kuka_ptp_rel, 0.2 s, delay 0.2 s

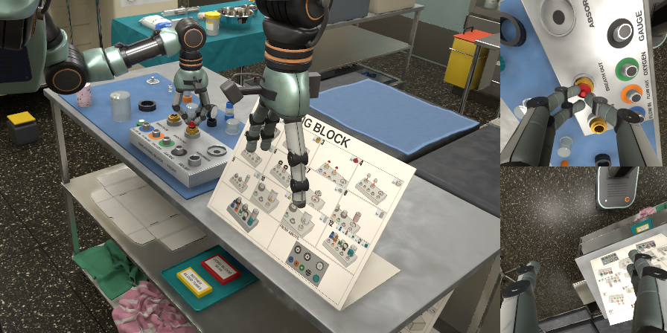R joints -14 129 120 118 -59 -63, 409 -385 364, 0 0 -100, 0 100 0, 126, tips 0 -75 146, 12 74 147, -12 74 147. L joints 11 16 98 17 -107 0, 470 322 100, 1 0 -100, -100 4 -1, 1, tips 0 10 145, 12 -13 147, -12 -4 145. Torso joints 861. Base. Camera 139 -960 736, 32 80 -51, 94 -34 6

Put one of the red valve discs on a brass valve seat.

R: PTP_REL {A1 0.00, A2 0.06, A3 0.02, A4 0.04, A5 0.04, A6 0.01}
L: PTP_REL {A1 -0.14, A2 0.01, A3 -0.06, A4 0.01, A5 0.19, A6 -0.01}
L: GRIP(0.0)
